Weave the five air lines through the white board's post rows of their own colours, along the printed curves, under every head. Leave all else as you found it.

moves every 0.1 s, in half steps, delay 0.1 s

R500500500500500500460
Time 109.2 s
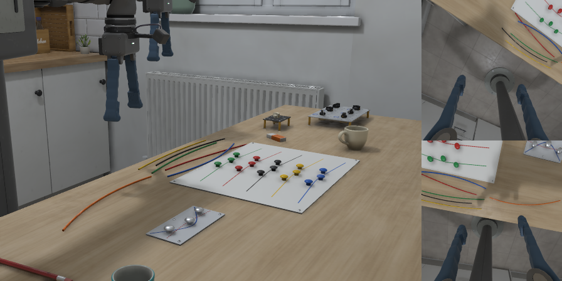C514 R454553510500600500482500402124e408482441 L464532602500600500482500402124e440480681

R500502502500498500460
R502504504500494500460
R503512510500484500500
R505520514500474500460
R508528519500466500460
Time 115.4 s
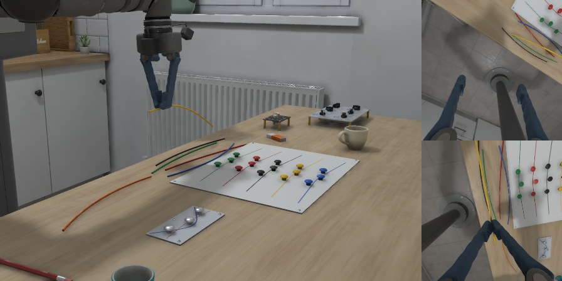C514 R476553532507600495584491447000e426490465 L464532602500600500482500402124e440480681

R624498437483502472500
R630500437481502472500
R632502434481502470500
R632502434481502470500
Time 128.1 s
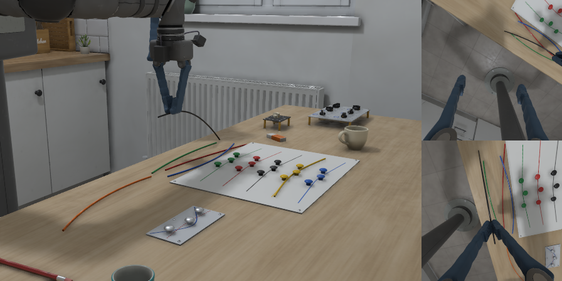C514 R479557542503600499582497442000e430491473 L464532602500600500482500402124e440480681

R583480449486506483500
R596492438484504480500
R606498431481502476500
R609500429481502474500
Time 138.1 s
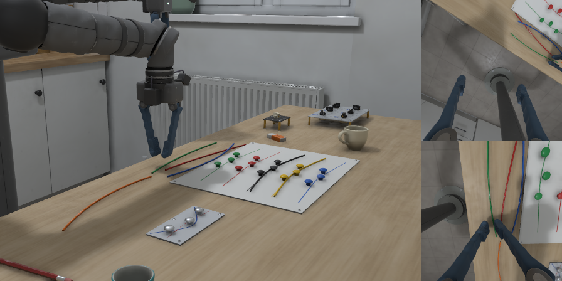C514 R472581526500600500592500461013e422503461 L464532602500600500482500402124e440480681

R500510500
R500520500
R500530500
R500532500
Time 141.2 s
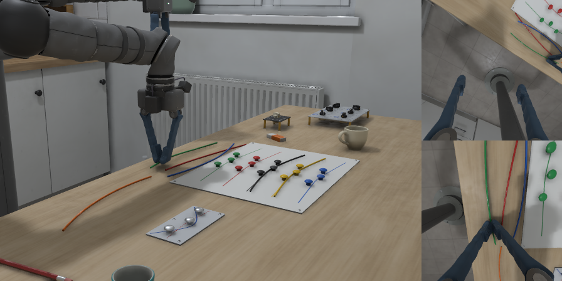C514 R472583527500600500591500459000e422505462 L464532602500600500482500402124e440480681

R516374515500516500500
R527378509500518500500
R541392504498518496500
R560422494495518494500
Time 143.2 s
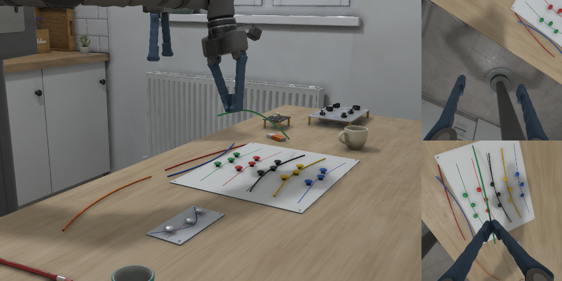C514 R514553520516598485571478433000e434486484 L464532602500600500482500402124e440480681

hold
hold
hold
hold
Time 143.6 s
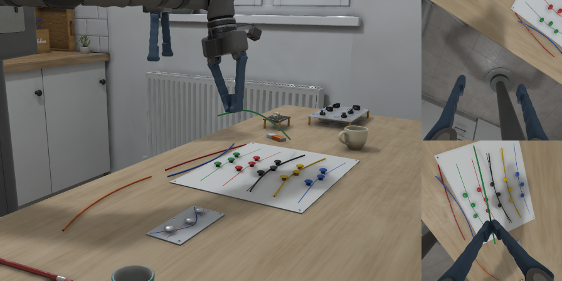C514 R514553520516598485571478433000e434486484 L464532602500600500482500402124e440480681

hold
hold
hold
R496510498
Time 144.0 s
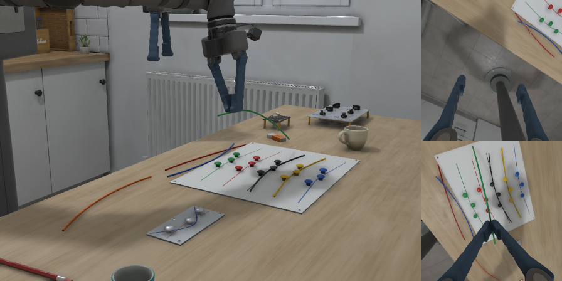C514 R514553520516598485571478433000e434486484 L464532602500600500482500402124e440480681

R490524497498500500500
R481544494496500502500
R475560492494500505500
R471572493494500505500
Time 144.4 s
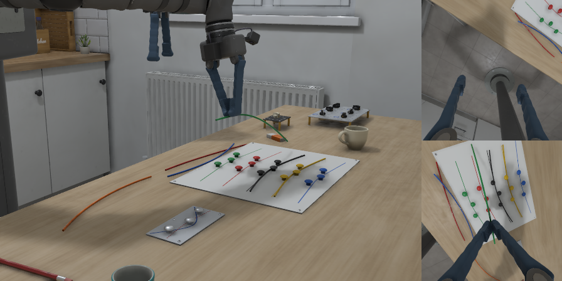C514 R512558519515597484571478434000e433489482 L464532602500600500482500402124e440480681

R467576493492500505500
R463574496493498507500
R464566498491498509500
R462552504489498511500
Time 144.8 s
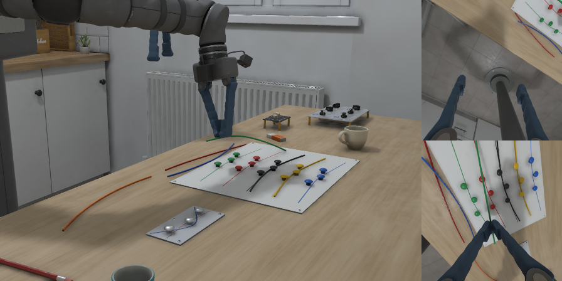C514 R506570518512597480572477435000e432495481 L464532602500600500482500402124e440480681

R465538510487498511500
R465526516484496516500
R468520519480494518500
R470516521478490520500
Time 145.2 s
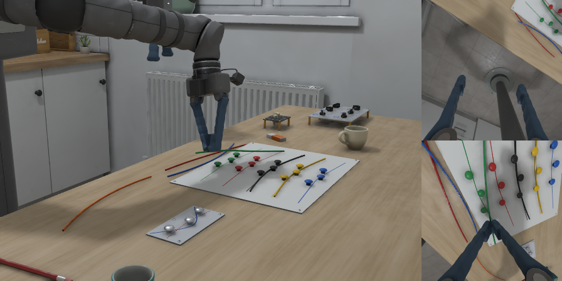C514 R501576519507596473574477437000e433497485 L464532602500600500482500402124e440480681

R472514523476486521500
R478512518474482521500
R484510518474478519500
R495508511476476517500
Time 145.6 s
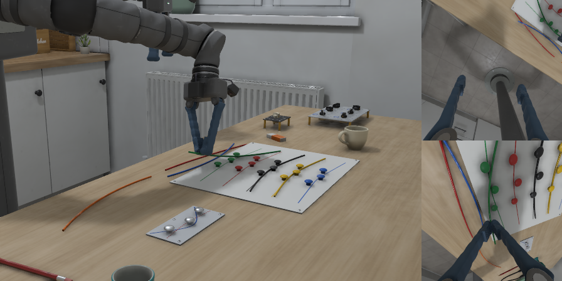C514 R496579523497591459583479448000e435499500 L464532602500600500482500402124e440480681

R506508503479474514500
R522506496483474510500
R533504491487476507500
R541502486492480503500
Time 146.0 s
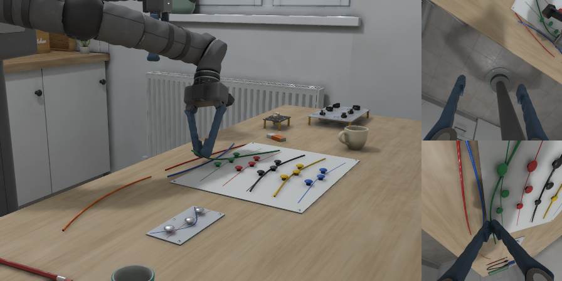C514 R497580523497585448591481463000e435502510 L464532602500600500482500402124e440480681

R542502482498484500500
R542500476504486496500
R539498470508490495500
R527502471514496495500
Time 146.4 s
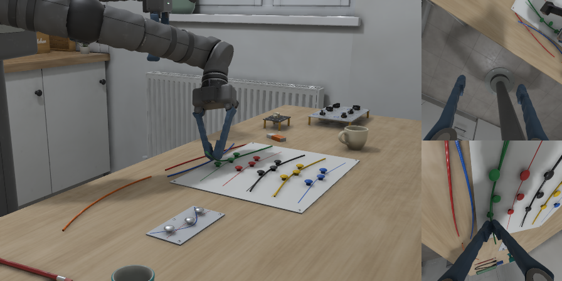C514 R504581520501585447594481472000e435503512 L464532602500600500482500402124e440480681

R516510476520502496500
R504520481530510499500
R498530484539514504500
R492530485545514506500e495502428
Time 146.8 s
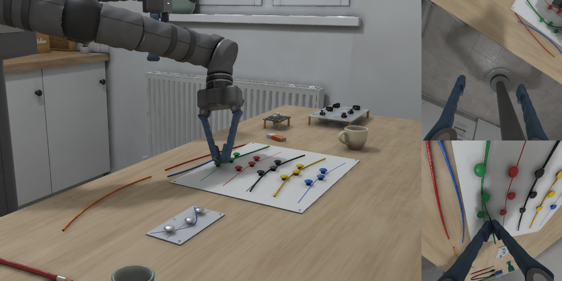C514 R507583516502591458593483468000e435503503 L464532602500600500482500402124e440480681

R486524485547510505500
R476512486545504504500
R469506489540500502500
R473502493528498501500
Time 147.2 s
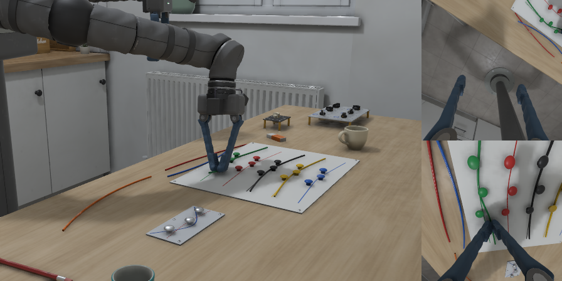C514 R505586514497598480592494460000e433503492 L464532602500600500482500402124e440480681

hold
hold
hold
hold
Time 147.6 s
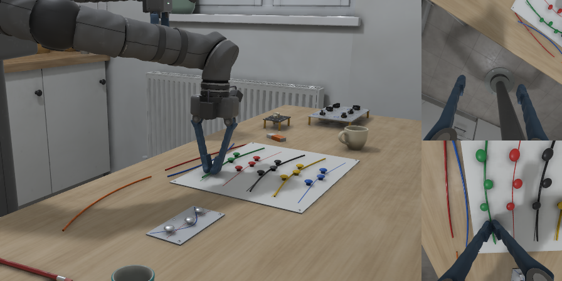C514 R502586513497600492592499461000e431504481 L464532602500600500482500402124e440480681

hold
hold
R500500500500500500516
hold
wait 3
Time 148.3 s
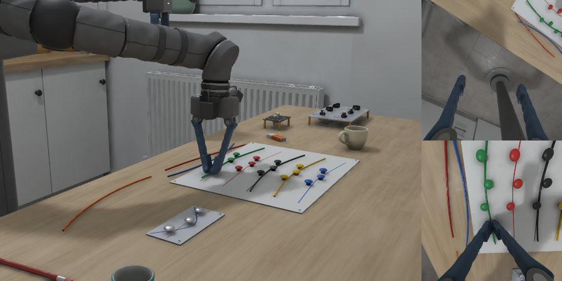C514 R502586513497600492592500461003e431504481 L464532602500600500482500402124e440480681

R498500500
hold
hold
hold
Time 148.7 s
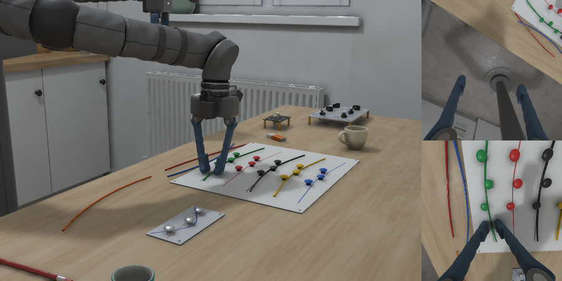C514 R502586513497600492592500461016e431504481 L464532602500600500482500402124e440480681

hold
R500488500500500500497
R498474500500502500500
R494454501500506500500
R482448504502510500500
R465456512506520497500
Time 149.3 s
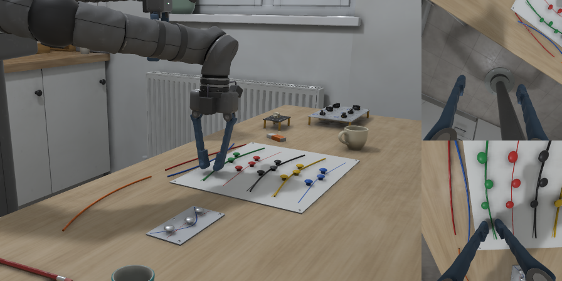C514 R501583513497600492591499460016e431502480 L464532602500600500482500402124e440480681

R447476517508530497500
R436498523510536497500
R434512523510538497500
R446518520508532499500
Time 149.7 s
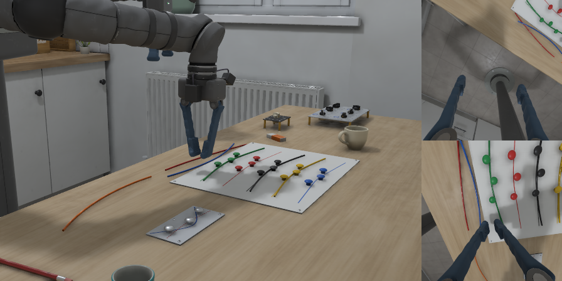C514 R494577515499600496585499447013e428499470 L464532602500600500482500402124e440480681

R461520512506522499500
R479514506504512500500
R490510503
hold
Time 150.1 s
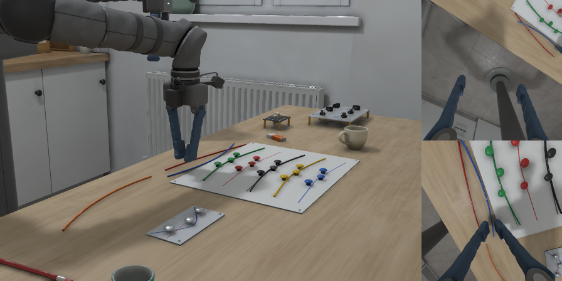C514 R486580518500600500576500434013e424500464 L464532602500600500482500402124e440480681

hold
hold
hold
R495506507
R489514511
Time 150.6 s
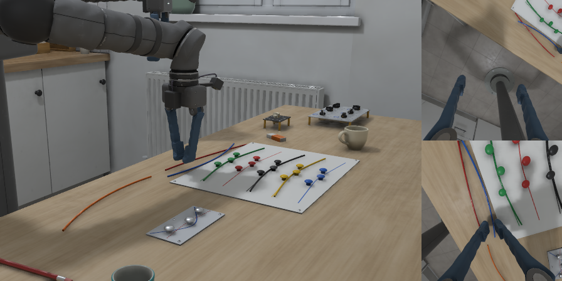C514 R486581518500600500575500434013e424500464 L464532602500600500482500402124e440480681

R487522513
R489526511
R493526507
R496522504
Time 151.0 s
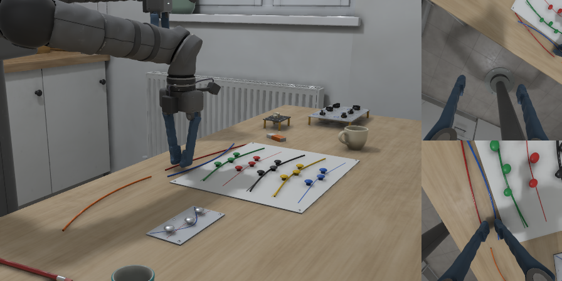C514 R484585520500600500575500434013e424503465 L464532602500600500482500402124e440480681

R494514505
R491506509
R485502512
R485500512
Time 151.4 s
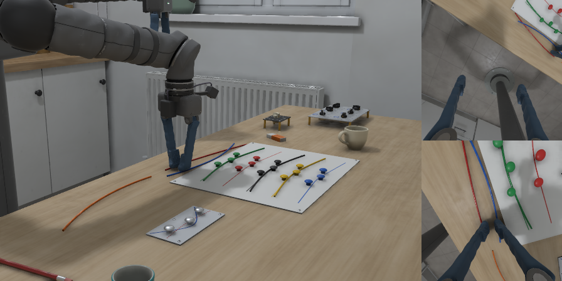C514 R483586521500600500575500434013e424503465 L464532602500600500482500402124e440480681

R489492509
R496482502
R511476491500506500500
R522478480500510500500
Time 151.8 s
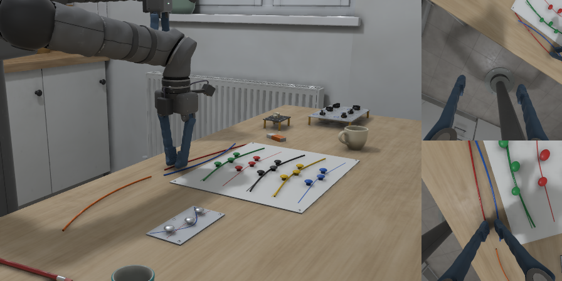C514 R482584522500600500575500433013e424502464 L464532602500600500482500402124e440480681

R520484480500510500500
R513492487
hold
hold
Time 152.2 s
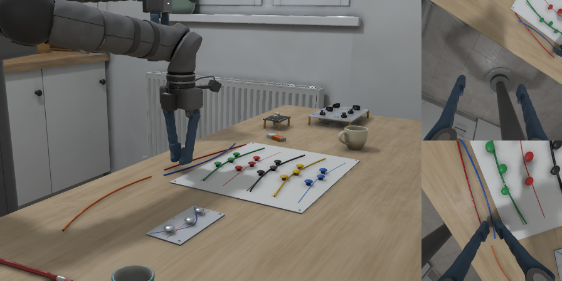C514 R484582519500600500572500430013e424501464 L464532602500600500482500402124e440480681

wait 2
R500506500
R500512500498498500500
R498520500
R498524502500496500500
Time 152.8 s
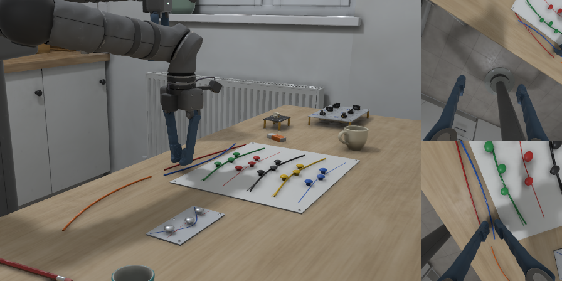C514 R484583519500600500572500431013e424502465 L464532602500600500482500402124e440480681

R500526500
R500522500
R500516500500500500500
hold
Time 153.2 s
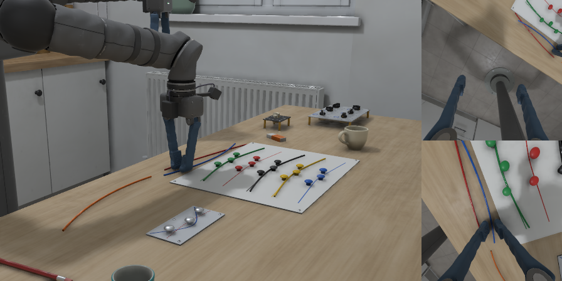C514 R484587519500600500573500432012e424504465 L464532602500600500482500402124e440480681

hold
R500506500500500500494
R500506500500500500494
R500506500500500500494
hold
R500506500500500500494
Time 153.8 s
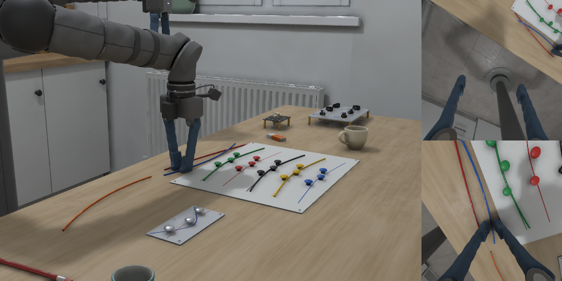C514 R484587519500600500573500432006e424504465 L464532602500600500482500402124e440480681

hold
hold
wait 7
R500490502
R502470504500496500500
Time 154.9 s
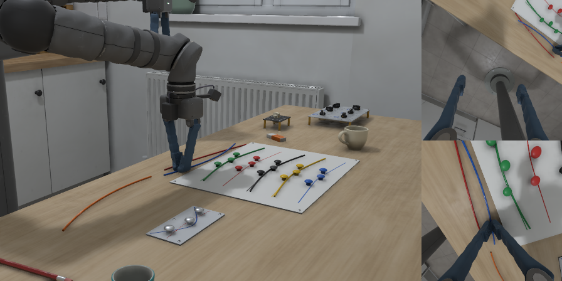C514 R484588519500600500573500432000e424504465 L464532602500600500482500402124e440480681

R505436510500492500500
R509404511500488500500e512440501
R511382513500484500500
R515374513498482500500
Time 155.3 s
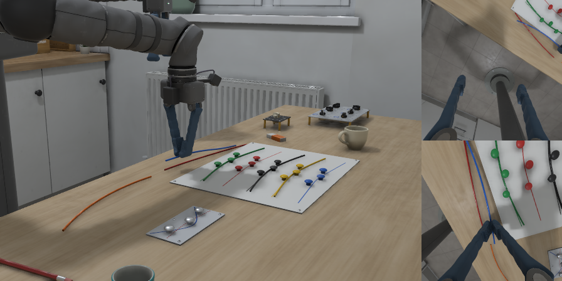C514 R486574521501600500577499436000e425496465 L464532602500600500482500402124e440480681

R525380508496482496500
R538392500493484493500
R555422486488490485500
R572452473486494479500
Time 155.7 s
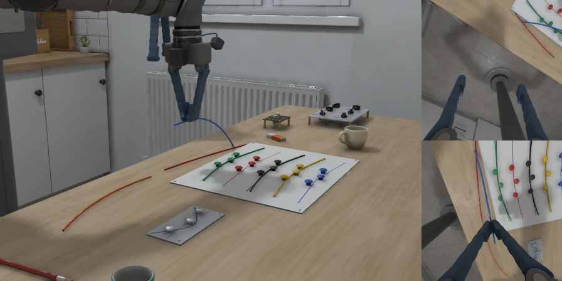C514 R491555521505600497583494444000e427485467 L464532602500600500482500402124e440480681

R588478459481496472500
R604492451476498466500
R611498447474498462500
R617500444474498460500
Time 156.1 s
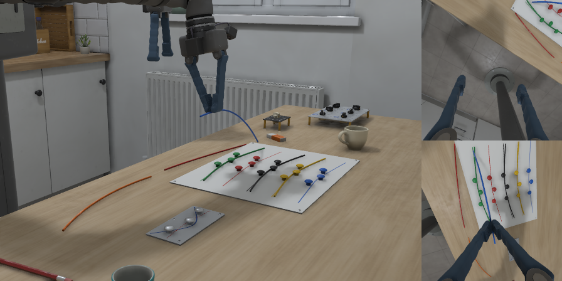C514 R508552514522596485581473447000e429485471 L464532602500600500482500402124e440480681

R619500442474498458500
R621500442473498456500
R621502442473498456500e511520533
R621502442473498456500
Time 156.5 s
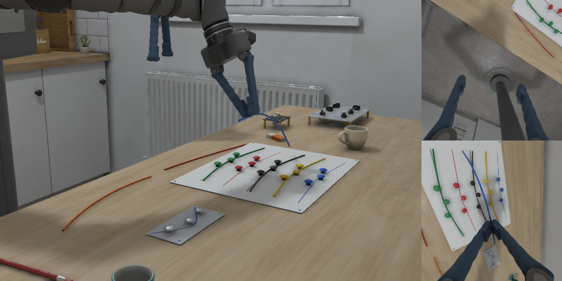C514 R525552506540587473574451453000e431487474 L464532602500600500482500402124e440480681

R621500442473498456500
R619500444473498456500
R615500446474498458500
R605500449476498462500
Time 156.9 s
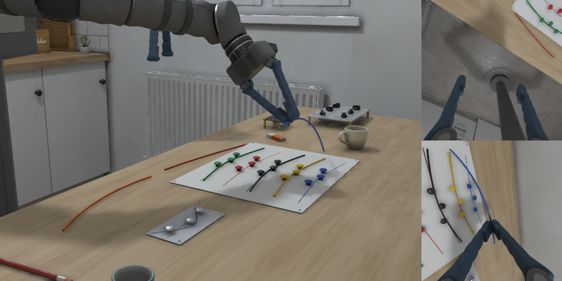C514 R546552496559571461560429462000e433492483 L464532602500600500482500402124e440480681

R590502457481498468500
R573502466483498474500
R552504477488498479500
R533502487490498485500
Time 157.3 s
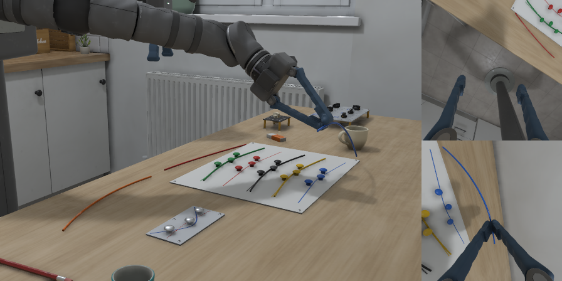C514 R560553489570555455547417471000e435498497 L464532602500600500482500402124e440480681

R517502492
hold
R504500500
hold
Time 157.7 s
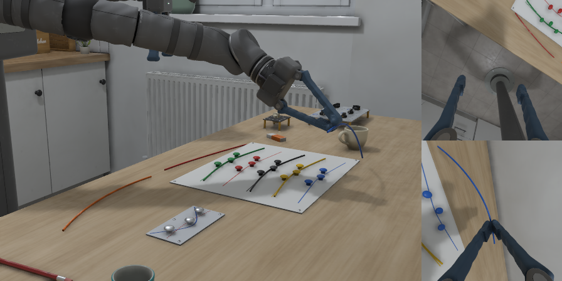C514 R564553487573550454543414474000e435502507 L464532602500600500482500402124e440480681

hold
hold
hold
hold
R496514498
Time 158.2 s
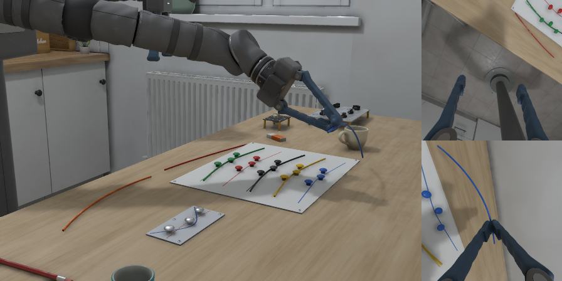C514 R564553487573550454543413474000e435502507 L464532602500600500482500402124e440480681

R490530497498502500500
R479554492496504502500
R471572491494504503500
R463584488490506505500
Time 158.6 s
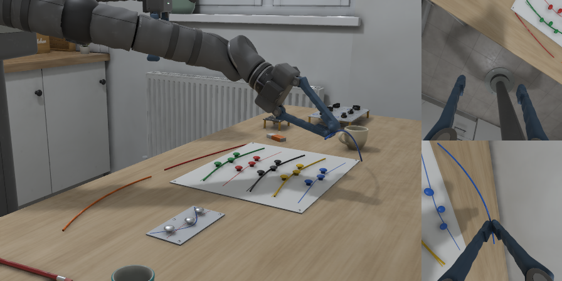C514 R562557487572550453543413474000e435504506 L464532602500600500482500402124e440480681

R457588488491506507500
R455578494491508507500
R455562494491508507500
R458540498491508509500e496508484
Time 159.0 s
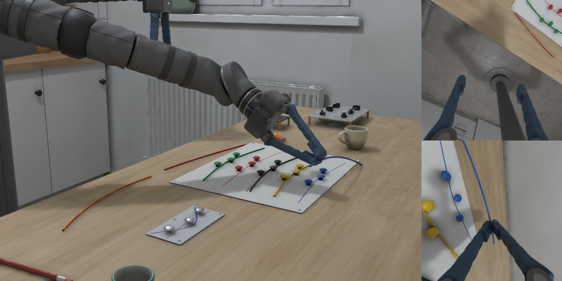C514 R554572485569550447545414477000e432512505 L464532602500600500482500402124e440480681

R460520502493508513500
R460508504496510517500
R460504506498510518500
R463508514494504517500
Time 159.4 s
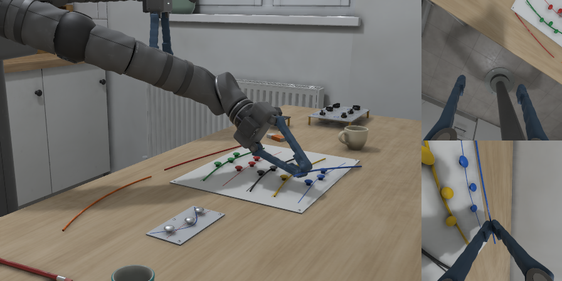C514 R548576485563551442549415479000e432512502 L464532602500600500482500402124e440480681

R466514524489496515500
R471524533484486516500
R480528538480478516500
R493522529479472514500
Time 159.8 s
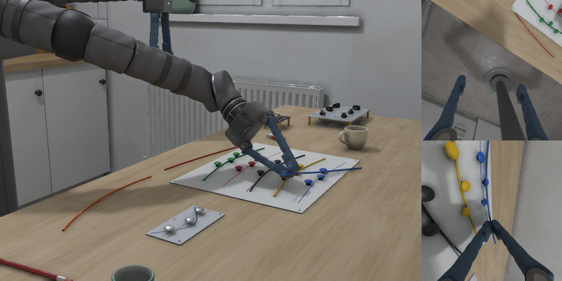C514 R543578488559554440557419484000e432511499 L464532602500600500482500402124e440480681

R507512513479470512500
R524502496479468510500
R537496486481470510500
R542494480486476505500
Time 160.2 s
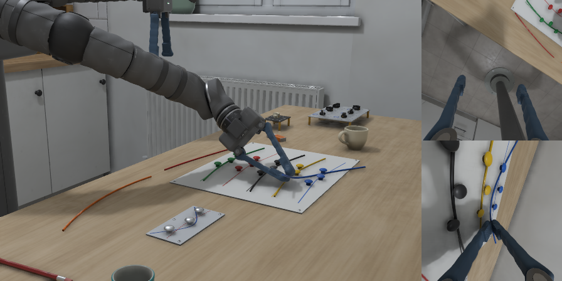C514 R544581491566551444564424507000e432512497 L464532602500600500482500402124e440480681

R540494480496484502500
R536496478504492498500
R532496477510494497500
R526500477516496494500
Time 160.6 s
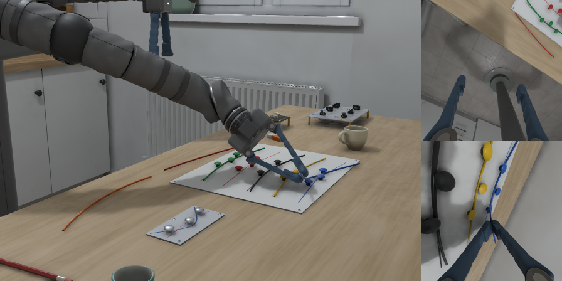C514 R550580488570550449564425514000e432513500 L464532602500600500482500402124e440480681

R518504476519494494500
R512514477523494494500
R508522479525494493500
R501522486528500497500
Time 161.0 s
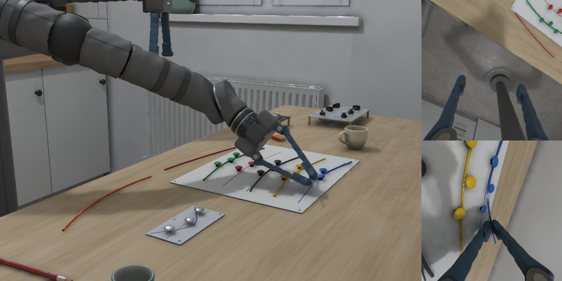C514 R553581484573553457562422508000e431513494 L464532602500600500482500402124e440480681

R491518495528504501500
R480510504529512509500
R472506505525518513500
R477504506517516512500
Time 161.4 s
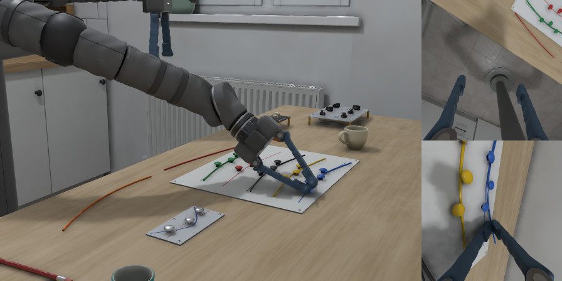C514 R552584483571561464563423492000e431511489 L464532602500600500482500402124e440480681

hold
hold
hold
hold
